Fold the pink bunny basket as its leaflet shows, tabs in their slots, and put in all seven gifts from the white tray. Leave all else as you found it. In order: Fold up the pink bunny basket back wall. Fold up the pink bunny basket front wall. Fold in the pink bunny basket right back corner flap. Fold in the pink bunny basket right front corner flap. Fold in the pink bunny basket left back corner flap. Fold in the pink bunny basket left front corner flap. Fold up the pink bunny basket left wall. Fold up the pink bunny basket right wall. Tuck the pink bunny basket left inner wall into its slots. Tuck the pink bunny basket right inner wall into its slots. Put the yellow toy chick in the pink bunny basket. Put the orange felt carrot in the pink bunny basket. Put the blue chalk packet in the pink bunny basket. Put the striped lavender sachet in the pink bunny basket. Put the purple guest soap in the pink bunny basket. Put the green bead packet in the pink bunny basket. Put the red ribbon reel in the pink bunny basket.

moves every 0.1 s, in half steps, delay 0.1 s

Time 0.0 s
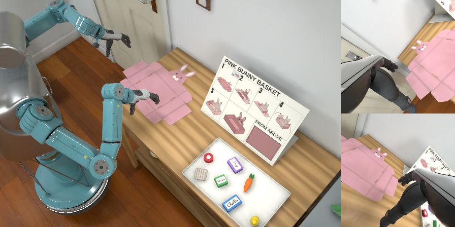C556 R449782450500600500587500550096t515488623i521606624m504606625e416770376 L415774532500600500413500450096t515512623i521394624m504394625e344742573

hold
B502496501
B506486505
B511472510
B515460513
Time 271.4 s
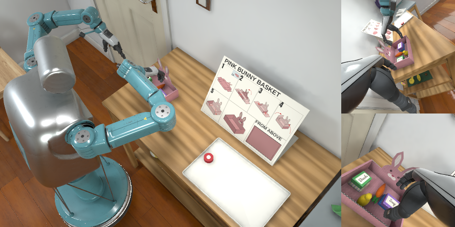C556 R458794489502600502581497558070t515504624i521589625m504589625e474752416 L406788541499600500413499549072t515512623i516394623m507456575e317752563

R578490378e516498349
R579496379e498502345
R581498379500502500500e480504346
R581500381e466504351
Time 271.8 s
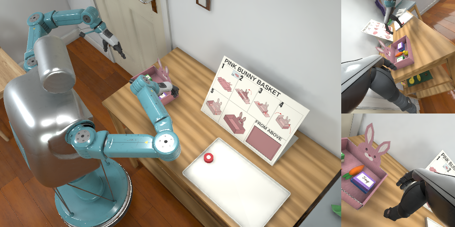C556 R474792464502600501582498557070t515505624i521589625m504589625e478752384 L406787541499600500413499549072t515512623i516394623m507456575e317751563

R582502384e452504363
R584502384
R582506382498502499500
R582512382
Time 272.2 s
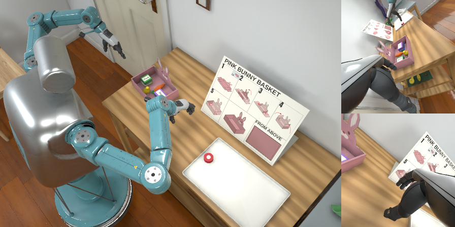C556 R491792439502600501582498557070t515505624i521589625m504589625e468753354 L406787540499600500413499549072t515512623i516394623m507456575e317751563

R582516382500502500500
R582516382500502500500
R580518383
R582520384
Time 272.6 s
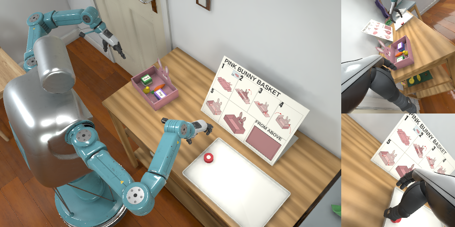C556 R508795414502600501583498556070t515505624i521589625m504589625e454753336 L406787540499600500413499549072t515512623i516394623m507456575e317752563

R569516400500502500500
R537508444
R510502485
hold
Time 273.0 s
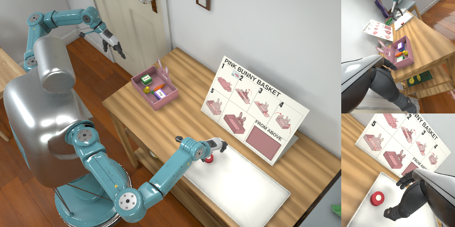C556 R520798397501600502583498555070t515505624i521589625m504589625e448752331 L406787540499600500413499549072t515512623i516394623m507456575e317751563

hold
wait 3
R499500502
hold
hold
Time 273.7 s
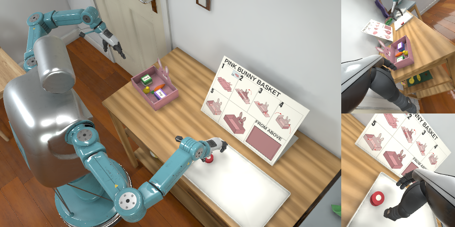C556 R519798397501600501583498555070t515505624i521589625m504589625e448752331 L406787541499600500413499549072t515512623i516394623m507456575e317751563

hold
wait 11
R490526515500504500500t500502500i500498500m500499500
R479552531498508499500t500506500i500494500m500495500
R483558528
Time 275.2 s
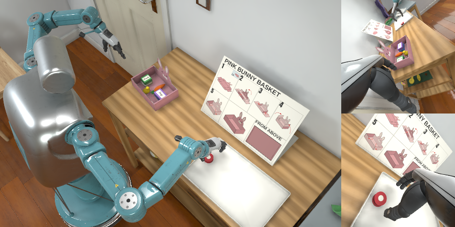C556 R518802399501600501585498553068t515505624i521588625m504589625e448752332 L406787540499600500413499549072t515512623i516394623m507456575e317751563

R491550512500502500500t500506500i500494500m500495500
R497544501t500505500i500495500m500495500
R500536500t500504500i500495500m500495500
R500528500t500504500i500495500m500495500
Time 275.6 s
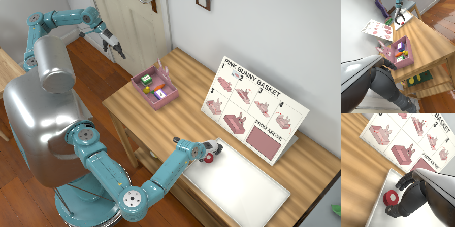C556 R516812402502600501585498552054t515512624i521581625m504582625e450753333 L406787540499600500413499549072t515512623i516394623m507456575e317751563

R500520500t500504500i500495500m500495500
Rt500504500i500495500m500495500
Rt500504500i500495500m500495500
Rt500504500i500496500m500495500
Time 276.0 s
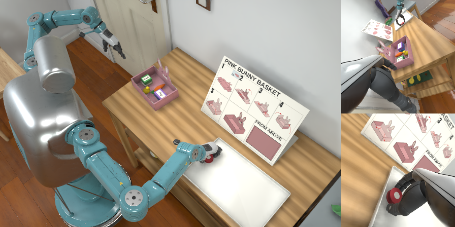C556 R516815402502600501585498552043t515517624i521575625m505576625e450754333 L406787541499600500413499549072t515512623i516394623m507456575e317751563

Rt500504500i500496500m500495500
Rt500504500i500496500m500495500
Rt500499500i500501500m500495500
Rt500502500i500499500m500499500
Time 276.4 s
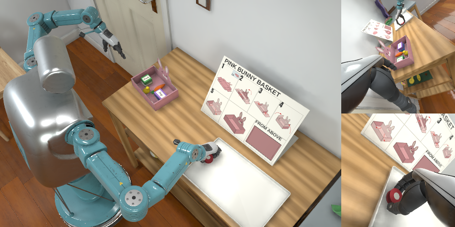C556 R516815402502600501585498552037t515519625i521571625m504570626e450754333 L406787541499600500413499549072t515512623i516394623m507456575e317751563

Rt500508499i500496499m500499499
Rt500512498i500494499m500499499
Rt500509499i500495499
Rm500497499
Rt501508499i499494499m500496499
